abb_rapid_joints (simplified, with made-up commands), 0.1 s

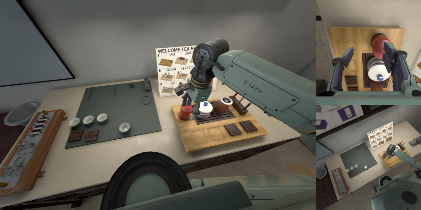R joints 108 109 -68 128 -62 95 -66, 487 -211 153, -1 -1 -100, 100 1 -1, 67. Torso joints 604. Base. Head -11 50. Camera 232 -15 529, 63 -12 -77, -19 -98 0
MoveAbsJ [108.4,109.1,-67.8,128.0,-61.6,95.2,-66.0], v10, fine, tool0;
g_MoveTo 67.4;
Set_torso [604.1];
Set_base [0.0,0.0,0.0];
Set_head [-11.0,50.1];

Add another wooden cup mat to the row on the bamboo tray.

MoveAbsJ [102.1,110.8,-67.4,131.8,-59.6,92.0,-56.2], v400, fine, tool0;
